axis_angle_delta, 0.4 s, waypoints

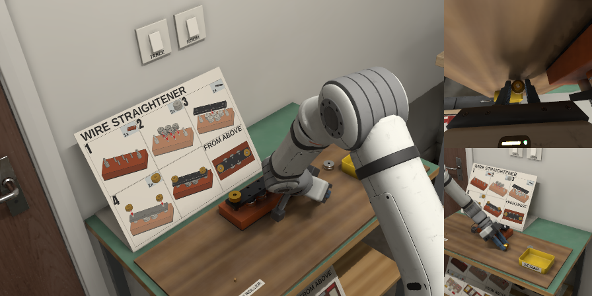R 444 -483 30, -15 -69 -71, 98 -22 0, 29. Camera 147 405 825, 44 -69 -57, -88 -47 -10

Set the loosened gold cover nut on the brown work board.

position: 0.0 0.0 -0.6; gripper: 4.4
